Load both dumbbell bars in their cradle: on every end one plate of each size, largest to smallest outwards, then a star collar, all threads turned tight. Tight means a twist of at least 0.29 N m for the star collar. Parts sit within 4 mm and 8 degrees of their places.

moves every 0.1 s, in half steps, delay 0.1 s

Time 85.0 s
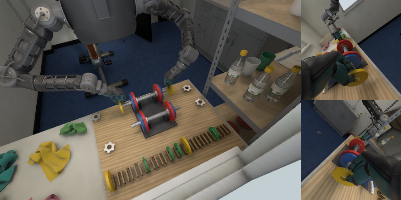C551 R440666384506599484592500540006t515536624i524558625m506557625r490543556e328604379 L520665417500600500592500540006t515463624i524442625m506442625r490457556e547604512

R508494502503498495500 L490496493498500504500
R515490505504498488500 L480494486497500505500
R516492504503498490500 L480496486
R510496503 L488498492499500502500
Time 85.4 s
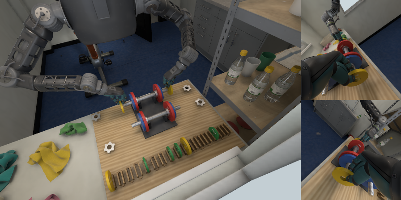C551 R442665385510598486591497540006t515536624i524558625m506557625r490543556e328604379 L518665416498600499592502540006t515463624i524442625m506442625r490457556e547606511

R508500502 L495500497
R507500504 L495500497
R507502504 L495500497
R507502504 L493500496
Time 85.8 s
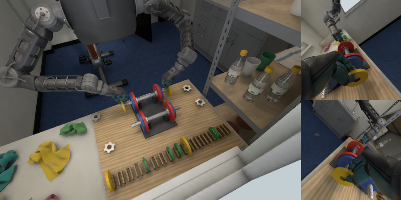C551 R444665385512598486591495541006t515536624i524558625m506557625r490543556e329605379 L516665415497600499592503540006t515463624i524442625m506442625r490457556e547607510

R513500504 L487500494
R517498506 L484500492
R513498504 L487498494
hold
